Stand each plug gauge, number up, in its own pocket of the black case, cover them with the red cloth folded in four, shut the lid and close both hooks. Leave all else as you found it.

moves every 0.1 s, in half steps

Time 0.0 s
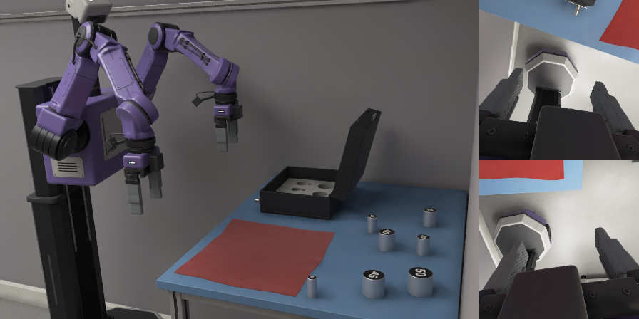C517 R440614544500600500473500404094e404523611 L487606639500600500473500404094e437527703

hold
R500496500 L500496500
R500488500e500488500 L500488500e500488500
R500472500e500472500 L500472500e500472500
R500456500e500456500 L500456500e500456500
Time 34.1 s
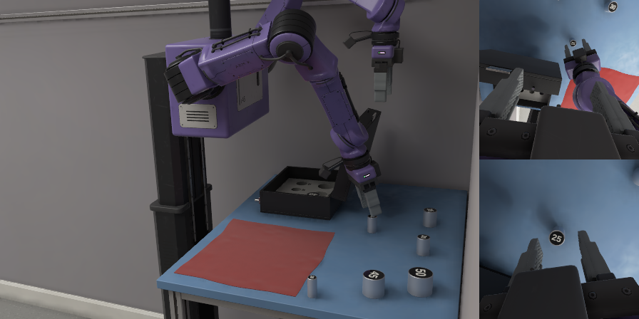C517 R580638578529596504514500401051e527521537 L589565591500600500463500407094e546486659

hold
R501512504
R501526508500500500494
R505540509
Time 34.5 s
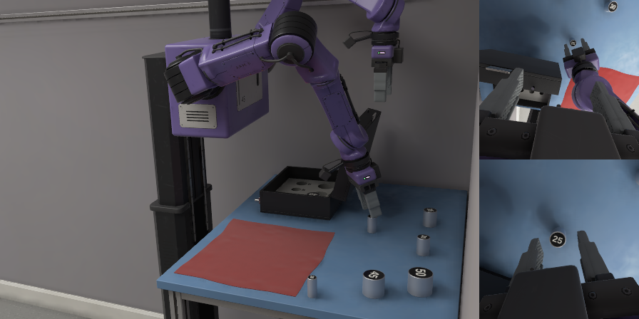C517 R581640579529596504514500401045e527522538 L589565591500600500463500407094e546486659

R505546507500500500492
R505538505
R504528503
hold
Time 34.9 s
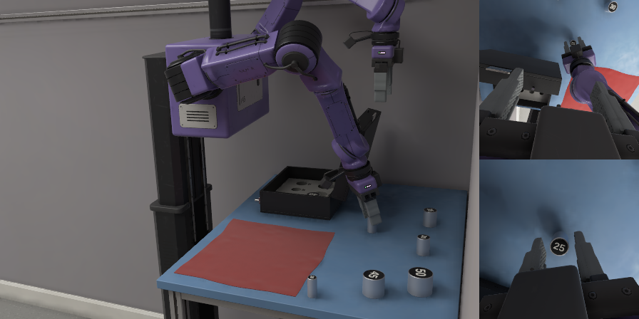C517 R582645580529596504514500401041e530527539 L589566591500600500463500407094e546486659

hold
hold
R500500500500500500460
hold
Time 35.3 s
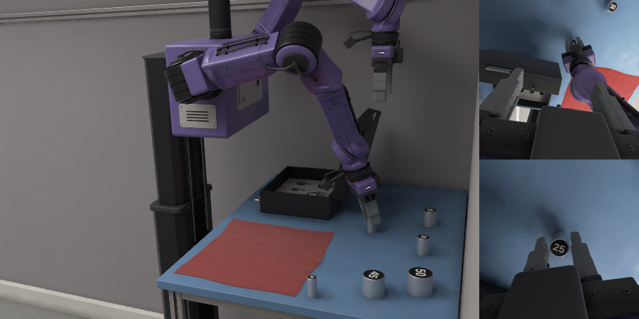C517 R582646580529596504514500401024e530527539 L589565591500600500463500407094e546486659

hold
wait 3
R498486500
R496468497
R486446488500496500500
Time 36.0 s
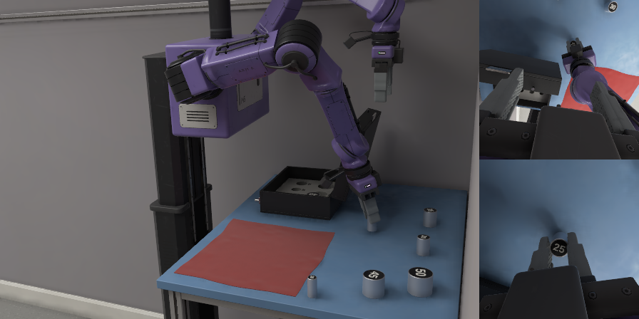C517 R581644579529596504514500401024e530526539 L589566591500600500463500407094e546486659

R470432481500492500500
R439432487500482500500
R411442503500474500500
R388454530500466500500
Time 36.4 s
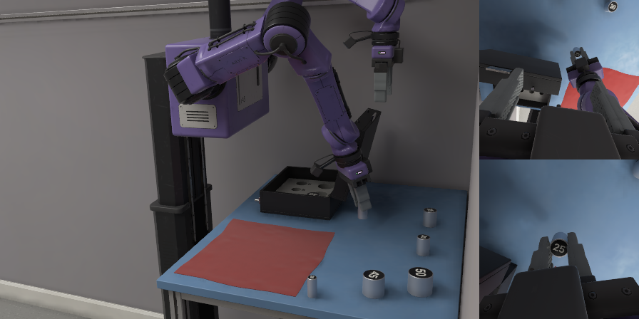C517 R573634578529595507523500403024e524517535 L589566591500600500463500407094e546486659

R379460554500462500500
R379462575500460500500
R381464589500458500500e490468515
R386466598500458502500e500474526
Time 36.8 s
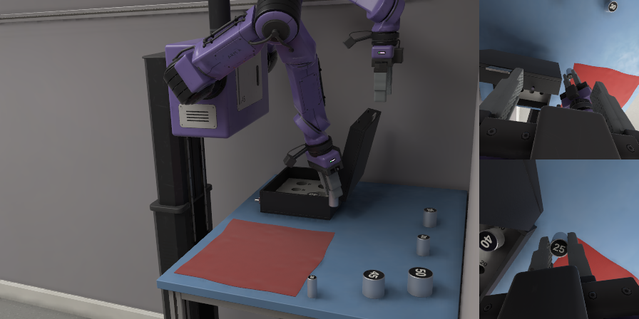C517 R555628589527595513542500409024e519510535 L589565591500600500463500407094e546486659

R391470607500458502500
R398474612500458500500
R407480619500458500500
R416490627500458500500
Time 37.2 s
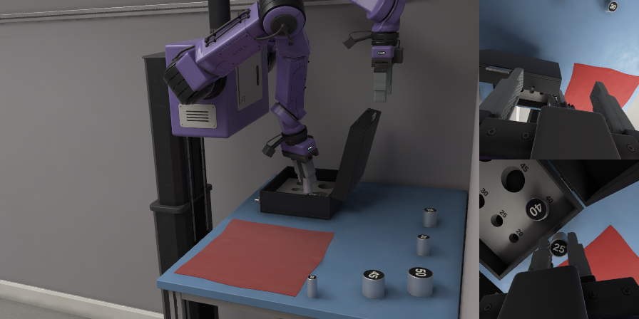C517 R540624607524596518561499421024e522507542 L589566591500600500463500407094e546486659

R429500635500458500500
R442512641502458500500e553530607
R459522639502460500500e548540610
R478540620502470500500e546554600
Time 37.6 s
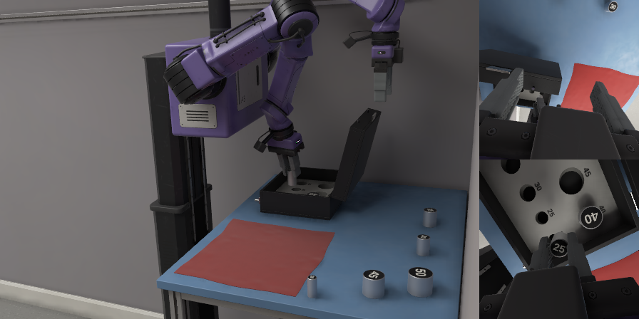C517 R532626627519596522577499436024e530510558 L589565591500600500463500407094e546486659

R496554594
R505560559
R507556531e526560528
R504538513e517546507
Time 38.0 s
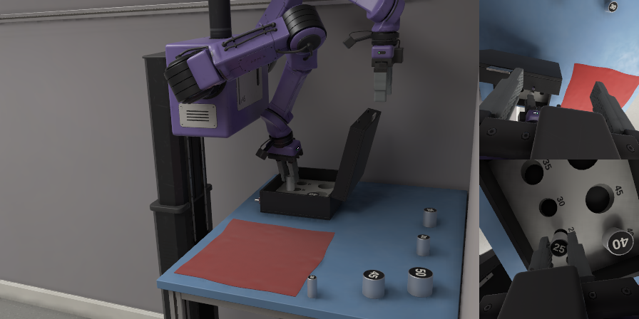C517 R533635637518596523580500440024e536519569 L589565591500600500463500407094e546486659

hold
hold
R502502498500500500500
hold
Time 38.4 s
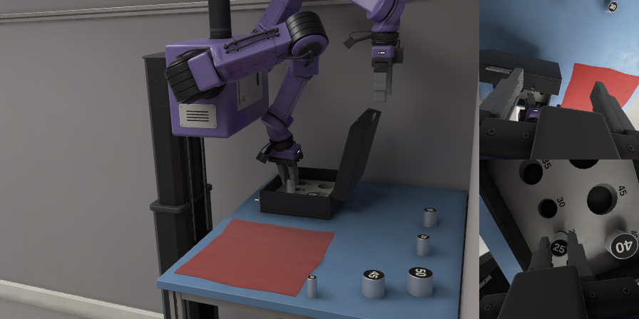C517 R533637637518595524580500440024e537523569 L589565591500600500463500407094e546486659

hold
R500500500
R500502500
R500506498
R500510498
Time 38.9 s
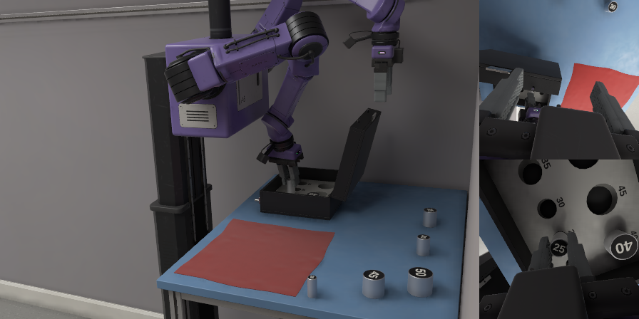C517 R533637637518596524580500440024e537523569 L589565591500600500463500407094e546486659

R500512498e505516495
R500514500e505522497
R500514500e505524493
R500514500e505524493
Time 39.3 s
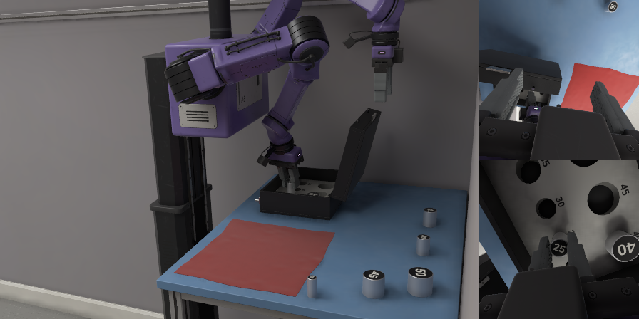C517 R533639637518596524580500440024e538526568 L589566591500600500463500407094e546486659

R500516500e505526493
R500516500e505524495
R500516500e505520497
R500516500
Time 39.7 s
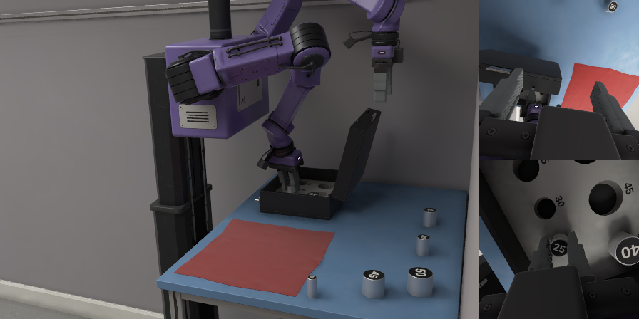C517 R533642637518596524580500440024e539529567 L589566591500600500463500407094e546487659

R500514500
R500510500
hold
hold
hold
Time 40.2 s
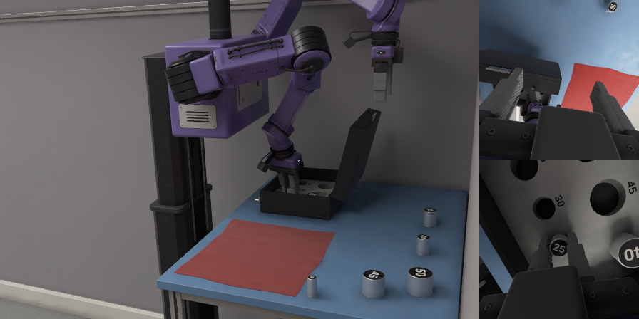C517 R533643637518596524580500440024e539531567 L589566591500600500463500407094e546487659

R500498500
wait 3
R500500500500500500510
R500500500500500500509
hold
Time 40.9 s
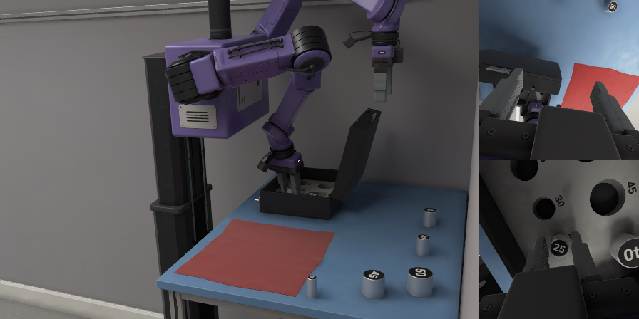C517 R533643637518596524580500440033e539531567 L589565591500600500463500407094e546487659

hold
R498496498
R497484495
R495466481500504500500
R494444457498516502500
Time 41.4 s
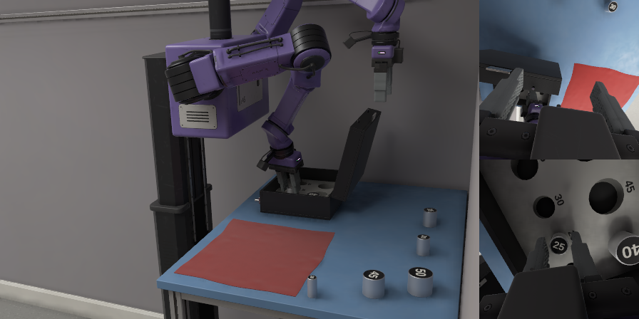C517 R533642636518596524580500440033e539529566 L589565591500600500463500407094e546487659

R497432425495528503503
R506434394493540505500
R513446373493546507500e454440390
R520460357493550507500
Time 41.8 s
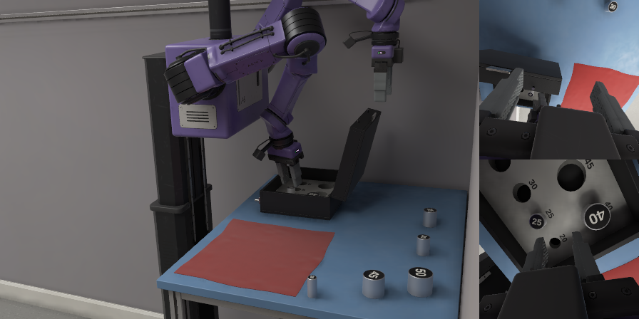C517 R533632623519596518569500427036e534519555 L589565591500600500463500407094e546487659

R518474351495550507500
R515484347495550507500
R507492345495550509503
R503496345495552509500e415476394
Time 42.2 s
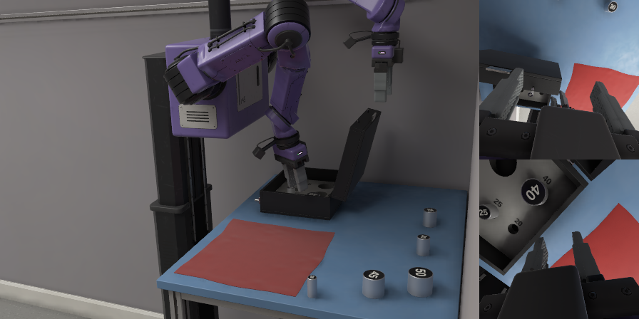C517 R535628600519597511547500412036e523513537 L589566591500600500463500407094e546486659

R499500344495552509500e408480401
R497502344495552509500e403484408
R493506343497552510505
R491506343497552510500
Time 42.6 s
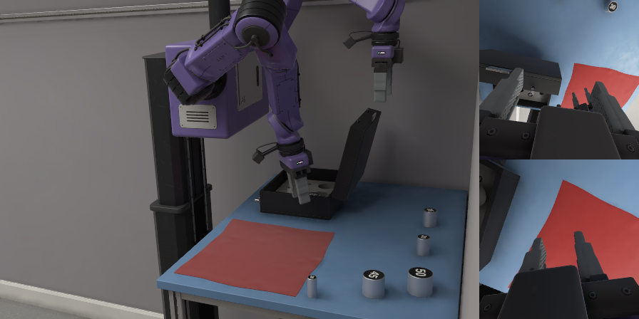C517 R534628577517599504522500403041e508510523 L589566591500600500463500407094e546487659

R491506345496552512500
R491506345498550512500
R489506345498550512500
R489506345500550510500e406498464
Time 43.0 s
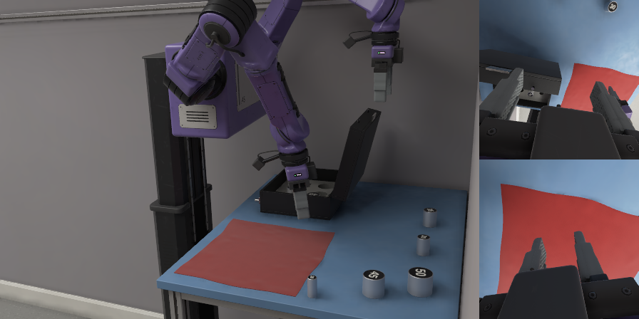C517 R532629554512599500496501400041e492508515 L589565591500600500463500407094e546486659

R489506345500552510503e412504466
R489506345500552510500e421508472
R491508345500552510500e433516476
R493510345500550510500
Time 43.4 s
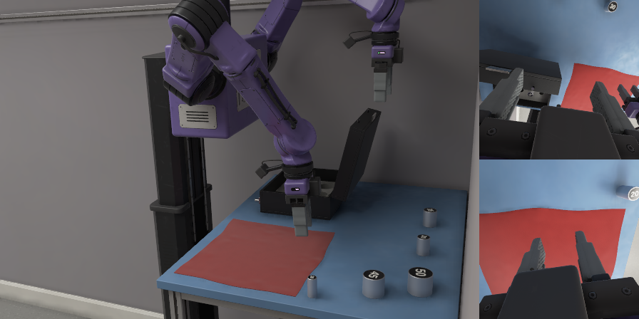C517 R531630534507600499473501404044e479509510 L589565591500600500463500407094e546487659

R498516350502550510500
R503526357503548509500
R506536378503542509503
R508542410501530506500
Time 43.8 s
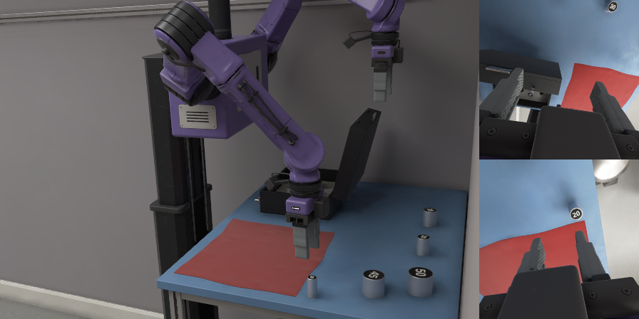C517 R530633509502600500447501415045e474515506 L589565591500600500463500407094e546487659

R506540444499518504500
hold
R502514488498504500500
hold
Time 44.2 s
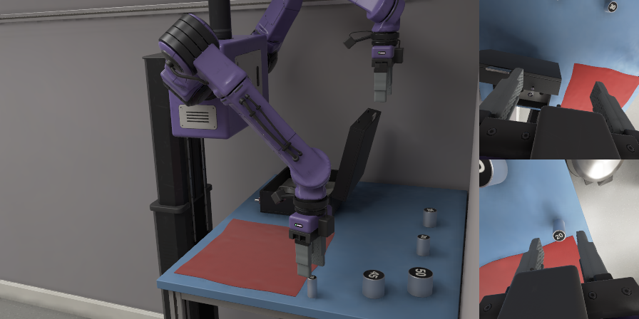C517 R531638502500600500440500420047e476520505 L589566591500600500463500407094e546487659

hold
hold
hold
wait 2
R502512502
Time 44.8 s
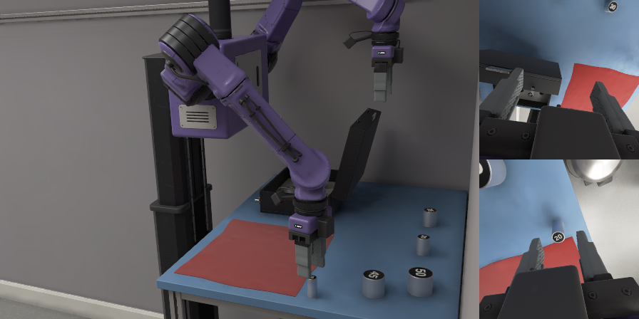C517 R531638502500600500440500420047e476520505 L589566591500600500463500407094e546487659

R504526503500500500493
R504540503
R504544501500500500495
R500538500
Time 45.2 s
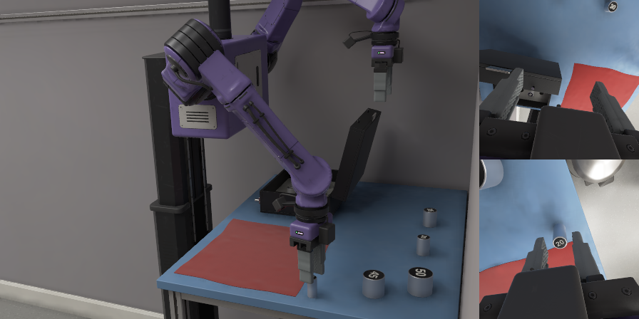C517 R531642502500600500440500420036e479523504 L589565591500600500463500407094e546487659

R500528500
hold
hold
hold
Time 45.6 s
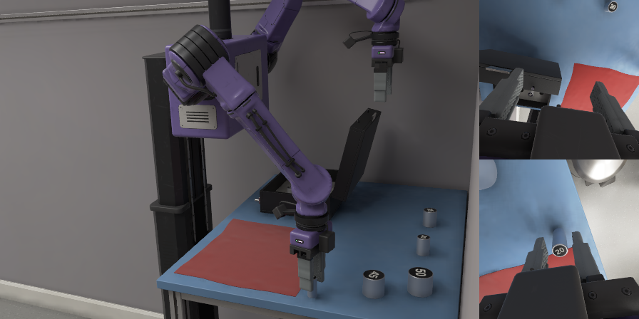C517 R531647502500600500440500420036e480525504 L589565591500600500463500407094e546487659

R502500500500500500464
hold
hold
R500500500
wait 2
R499486506
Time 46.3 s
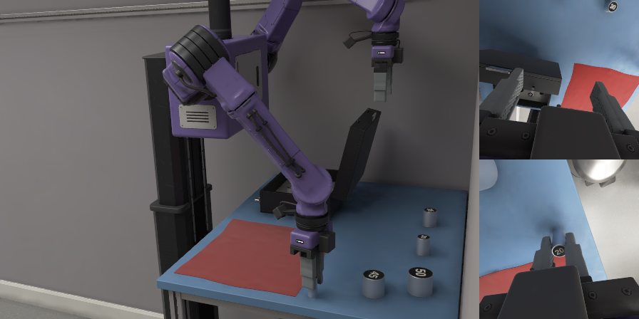C517 R531647502500600500440500420019e480525504 L589565591500600500463500407094e546487659

R500470516
R503458547500504500500
R504452583500510500500e509454518
R502454620500514500500e523450524
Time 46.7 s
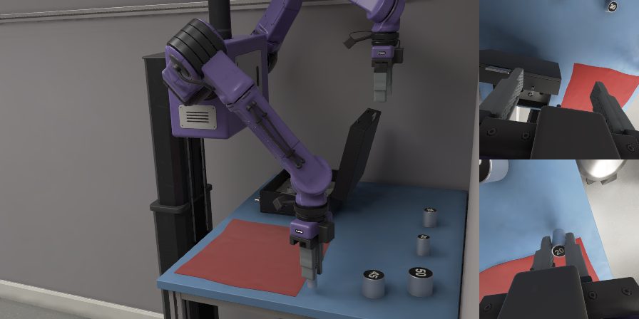C517 R532642507500600500439500421019e480521505 L589565591500600500463500407094e546487659

R499456641500516500500e534448529
R495460651502518500500e540454532
R493460655502518500500e546460533
R491460656502518500500
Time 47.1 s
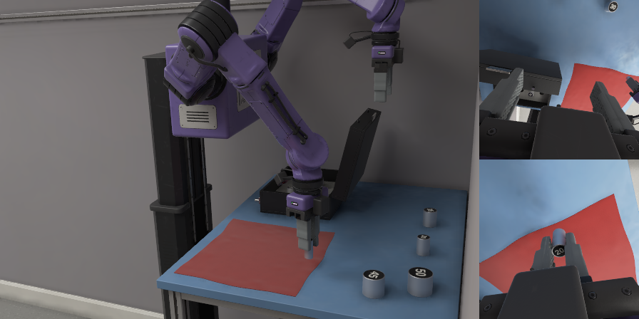C517 R532636529500600499432500427019e485514509 L589566591500600500463500407094e546487659

R489460656502518500500
R486460658502520500500
R487458656502520500500
R484458657500520500500
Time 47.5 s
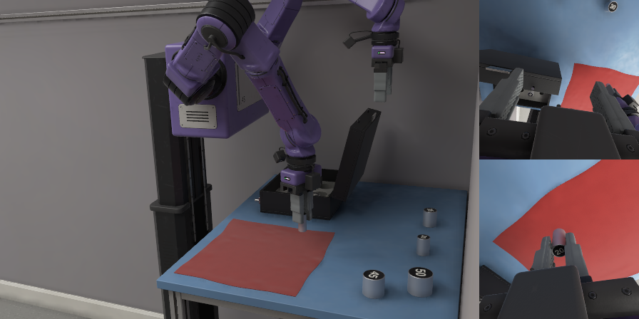C517 R531629553500600499425500434019e494509515 L589565591500600500463500407094e546486659

R484460657500518500500
R482464657502518500500
R482470659502518500500
R482476659502518500500
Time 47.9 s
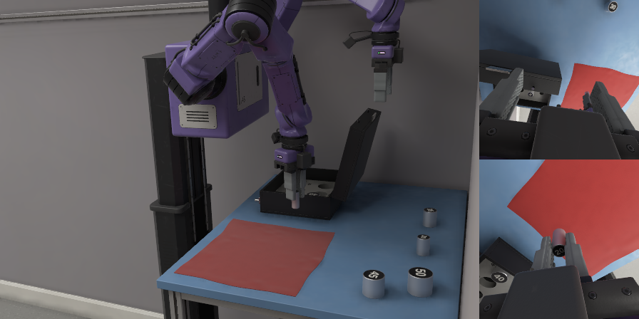C517 R529624576500600499419499442019e507508523 L589565591500600500463500407094e546486659

R484484661502518498500
R484494661502518498500
R483502663504520499500
R486516662504520501500
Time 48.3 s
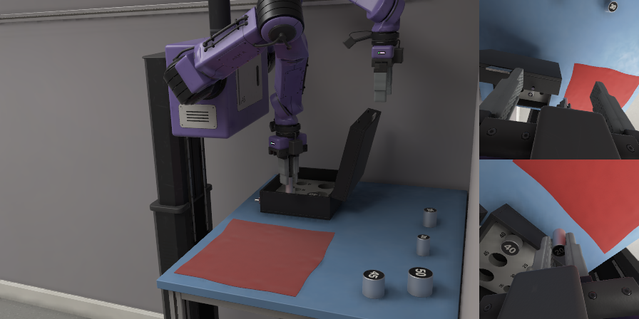C517 R528622600500600498414499450019e522511539 L589565591500600500463500407094e546486659

R488528658504520501500
R494552633504518501500
R499570603502516500500
R502576565e537562578
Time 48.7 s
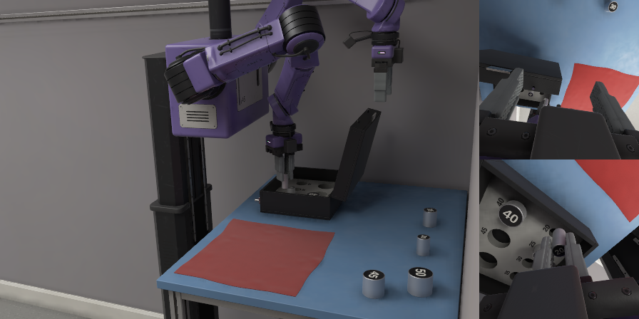C517 R527627619500600499410499457019e534520557 L589565591500600500463500407094e546486659

R505568535502506498500
R504546515
R503526505
hold
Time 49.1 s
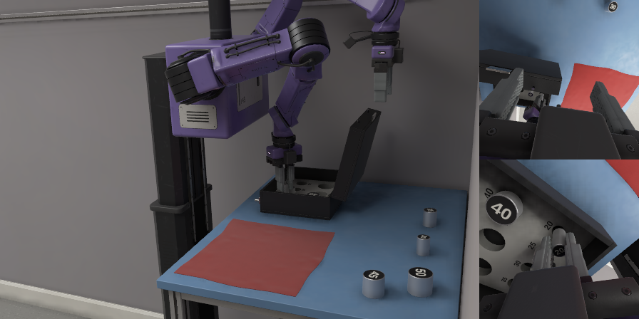C517 R527637625500600500408500461019e538526563 L589566591500600500463500407094e546487659

hold
R500500500
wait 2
R500502500
R502504502
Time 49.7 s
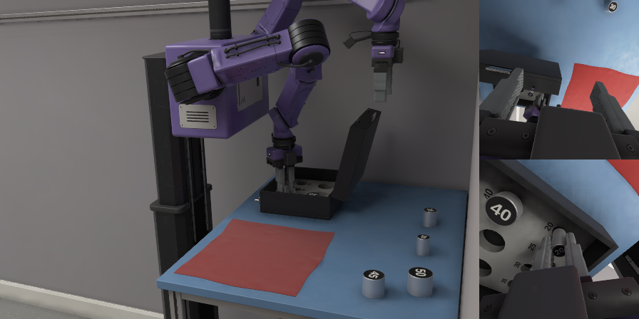C517 R527638625500600500408500461019e538527563 L589565591500600500463500407094e546487659

R502510502
R502512502
R500514502
R500514500
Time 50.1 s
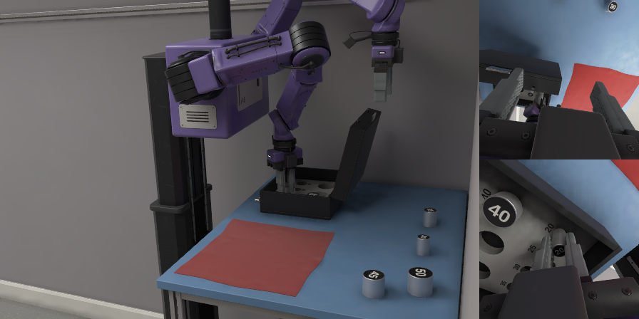C517 R528640625500600500408500461019e538528564 L589565591500600500463500407094e546487659

R500516500
R500516500
R500516500
R500516500
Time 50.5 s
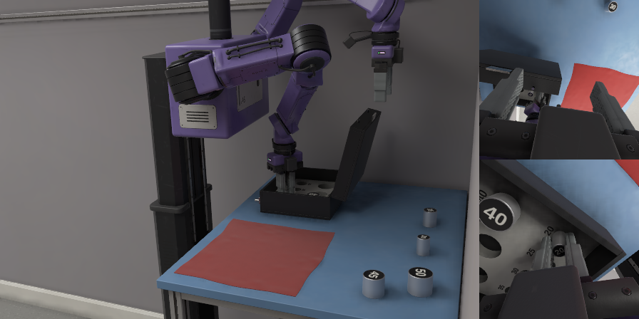C517 R528642625500600500408500461019e539530565 L589565591500600500463500407094e546487659

R500516500
R500514500
R500510500
hold
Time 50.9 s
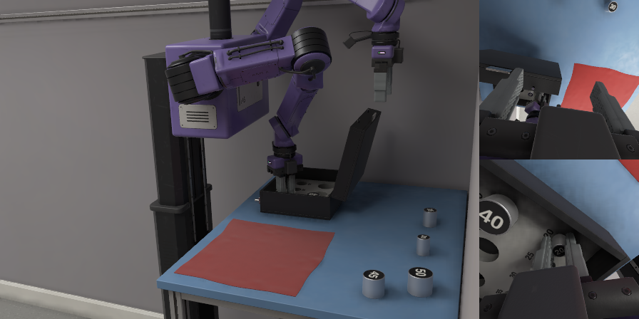C517 R528644625500600500408500461019e539531566 L589565591500600500463500407094e546487659

hold
hold
R500500500
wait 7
R500500500500500500510
R500500500500500500509
hold
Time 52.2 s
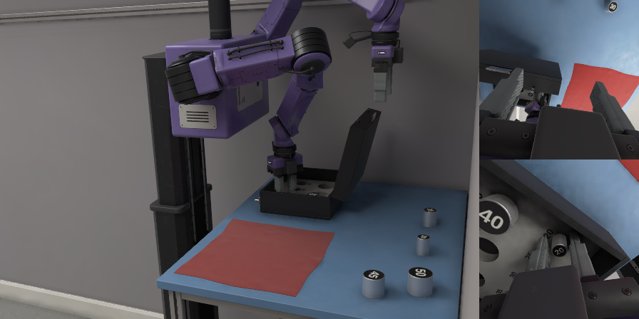C517 R528644625500600500408500461029e539531566 L589565591500600500463500407094e546487659

hold
R500496500
R500486500
R503468496
R506446489500496500503
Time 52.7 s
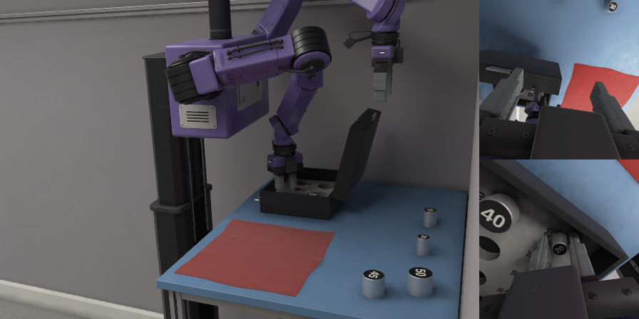C517 R528643625500600500408500461028e539530565 L589565591500600500463500407094e546487659

R512430472500492500504
R525432441500486500500
R536442410500484502503
R548456386500482502500
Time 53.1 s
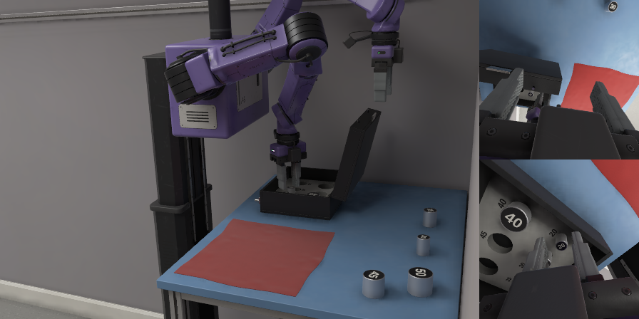C517 R531633619501600500410501456035e535522556 L589565591500600500463500407094e546487659

R559468375500482502503
R569476375500480500500
R579482378500480500503
R590484384498480500500
